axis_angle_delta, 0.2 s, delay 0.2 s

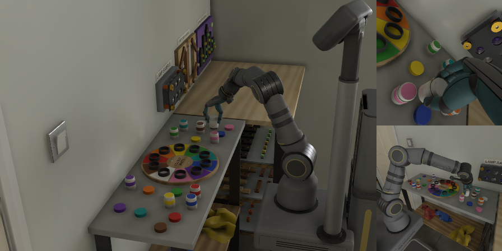R 418 -313 85, -3 -1 -100, 99 -15 -3, 29, tips 15 19 104, 18 61 106, 3 59 105. Base. Camera -4 1459 952, 26 -86 -44, -96 -27 -4

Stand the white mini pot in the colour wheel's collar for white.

position: 3.7 11.0 0.0; rotation: 0.03 0.17 0.99 9.5; gripper: 1.4; thumb: 0.1 2.8 -1.0; index: -0.1 -2.0 -0.7; middle: 0.1 -0.9 -0.3
base: 0.0 0.0 0.0
